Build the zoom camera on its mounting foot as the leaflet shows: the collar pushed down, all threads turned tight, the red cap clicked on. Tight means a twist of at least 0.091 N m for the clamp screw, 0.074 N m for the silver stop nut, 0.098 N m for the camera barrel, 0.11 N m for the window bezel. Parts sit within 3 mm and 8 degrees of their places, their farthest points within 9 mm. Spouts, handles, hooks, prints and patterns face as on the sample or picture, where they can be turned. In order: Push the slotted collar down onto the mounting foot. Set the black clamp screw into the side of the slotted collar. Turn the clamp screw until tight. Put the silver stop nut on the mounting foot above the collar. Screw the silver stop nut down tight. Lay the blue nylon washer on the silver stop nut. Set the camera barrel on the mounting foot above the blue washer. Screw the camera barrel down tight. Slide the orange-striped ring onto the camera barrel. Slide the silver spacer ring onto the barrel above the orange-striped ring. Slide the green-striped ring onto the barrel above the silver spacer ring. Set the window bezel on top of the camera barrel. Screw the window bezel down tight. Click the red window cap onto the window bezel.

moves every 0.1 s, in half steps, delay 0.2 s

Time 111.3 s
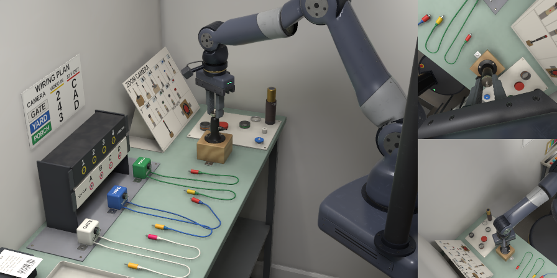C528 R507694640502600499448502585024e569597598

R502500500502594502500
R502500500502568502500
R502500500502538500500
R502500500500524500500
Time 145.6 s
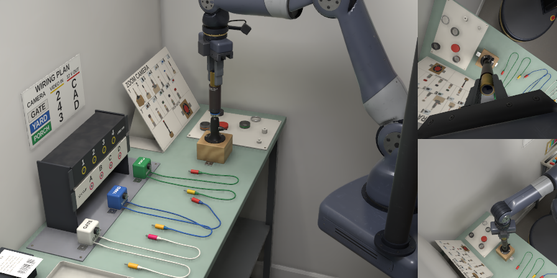C528 R507668640501600499527498404027e575592594

R502500498500612498500
R502500498500614498500
R502500498500614498500
R502500498498616498500
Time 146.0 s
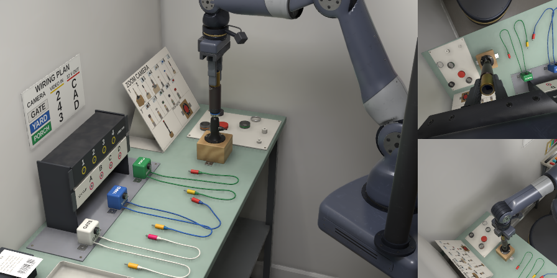C528 R507668640501600499444500417027e575592594

R502500498498614498500
R502500498498614498500
R502500498498614498500
R502500498498616498500
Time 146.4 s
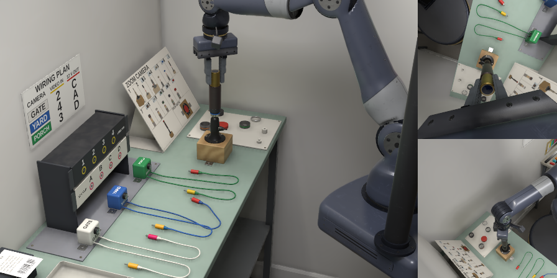C528 R507668640501600500401501489027e575592594

R502500498498614498500
R502500498498614500500
R502500498498616500500
R502500498498616500500
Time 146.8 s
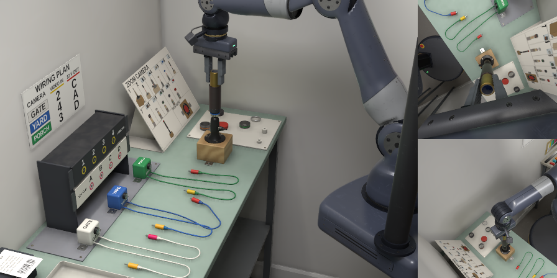C528 R507668640502600500427502569027e575592594

R502500498500612500500
R502500498500600500500
R502500498500582500500
R502500498500556500500
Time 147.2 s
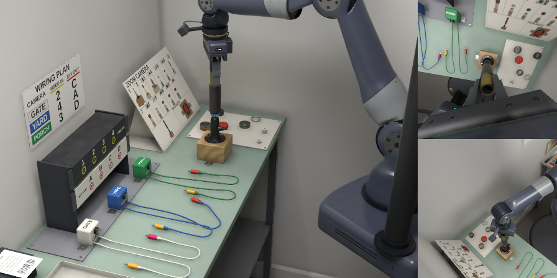C528 R507668640502600499504500600027e575592594

R502500498500532500511
R502500498500514500500
hold
hold
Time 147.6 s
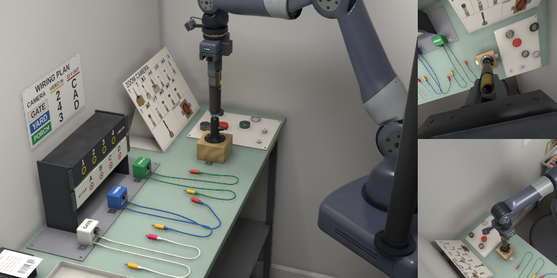C528 R507669640502600499540500592037e575592594

hold
hold
R504498501
R504498502
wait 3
